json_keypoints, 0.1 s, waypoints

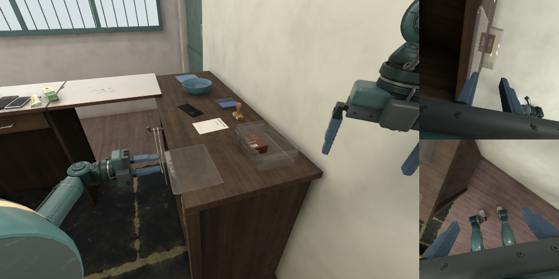R 478 -75 251, 0 0 -100, 0 -100 0, 110. L 472 420 43, 70 -71 -6, 4 -4 100, 38. Camera 108 40 476, 73 37 -57, 45 -89 0
{"right": {"points": [477.8, -75.0, 371.3, 477.7, -9.9, 251.3, 477.8, -139.9, 251.3]}, "left": {"points": [387.7, 504.3, 49.8, 473.5, 418.4, 71.5, 471.0, 420.6, 14.1]}}

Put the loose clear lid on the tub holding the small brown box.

{"right": {"points": [477.8, -75.1, 371.1, 477.7, -10.1, 251.1, 477.7, -140.1, 251.1]}, "left": {"points": [395.9, 495.2, 6.2, 480.9, 410.2, 27.0, 480.3, 410.3, -17.5]}}
